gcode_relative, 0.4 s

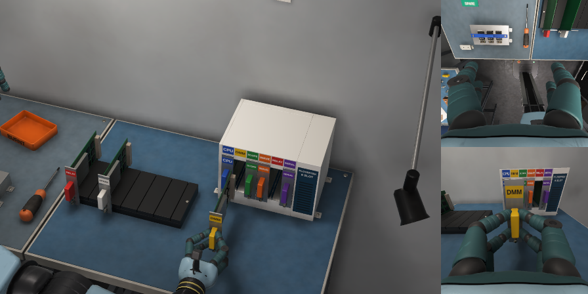R 503 -354 974, 100 0 0, 0 -100 -1, 5, tips 19 -10 129, 19 11 130, -19 12 130, -19 -10 130. L 516 195 1268, 0 0 -100, 0 -100 0, 112, tips 19 66 131, 19 -66 131, -19 -66 131, -19 66 131. Base. Camera -525 -669 2197, 72 21 -66, 30 -95 2

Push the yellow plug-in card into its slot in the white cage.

T1 G91 G1 X5.6 Y-0.4 Z0.0 A0.0 B0.0 C0.0 S0.0
